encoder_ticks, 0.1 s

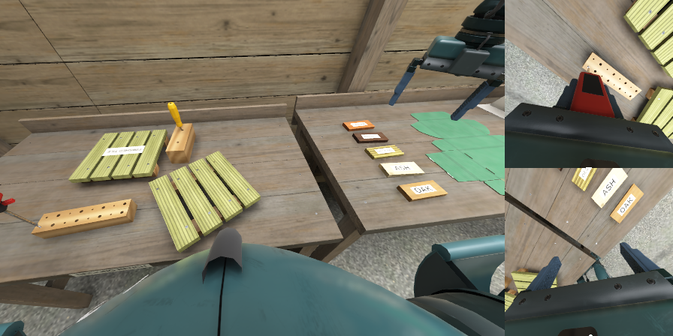R joints 121 72 -98 89 -80 111 -121, 421 -443 317, 1 1 -100, -64 -77 -1, 110. L joints 102 88 -91 89 90 -99 29, 379 557 200, 2 1 -100, 47 -88 0, 42. Torso joints 335. Base. Camera 108 -9 502, 67 -8 -73, -12 -99 0
3429,2862,935,3064,1141,3316,668,110,3203,3053,1008,3060,3067,925,2374,42,335,0,0,2048

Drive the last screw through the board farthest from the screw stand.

3429,2863,935,3065,1141,3316,668,110,3215,3048,1025,3055,3066,897,2375,32,336,0,0,2048
